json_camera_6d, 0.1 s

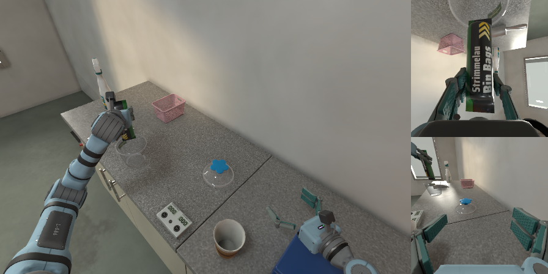R 237 187 620, -39 -45 80, 91 -29 29, 120. L -300 -84 750, -23 -27 94, -97 14 -19, 48. Camera 707, 3 -74 -67
{"right": {"position": [0.237, 0.187, 0.620], "rotation": [-0.097, -0.845, -0.527, 0.914, -0.285, 0.289], "gripper": 0.120}, "left": {"position": [-0.300, -0.084, 0.750], "rotation": [0.081, 0.954, 0.289, -0.971, 0.141, -0.194], "gripper": 0.048}}

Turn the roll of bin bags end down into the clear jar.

{"right": {"position": [0.237, 0.188, 0.620], "rotation": [-0.097, -0.844, -0.527, 0.914, -0.285, 0.289], "gripper": 0.120}, "left": {"position": [-0.301, -0.082, 0.751], "rotation": [0.082, 0.953, 0.291, -0.971, 0.142, -0.193], "gripper": 0.033}}
